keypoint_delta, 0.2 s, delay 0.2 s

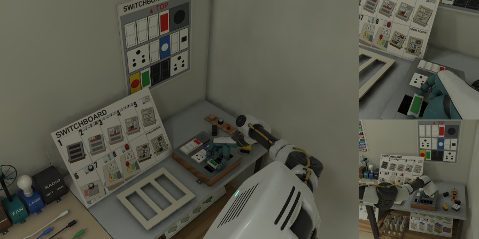R 135 986 965, -34 89 -31, -68 0 74, 25, tips 16 19 124, 16 73 125, 6 45 63, -11 43 56, -22 41 51. Base. Camera 1051, 0 63 78, 100 0 0

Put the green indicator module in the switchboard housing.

R500497500503500497497501503t500497500i500504500m500500500r500500500l501500500 B500500500
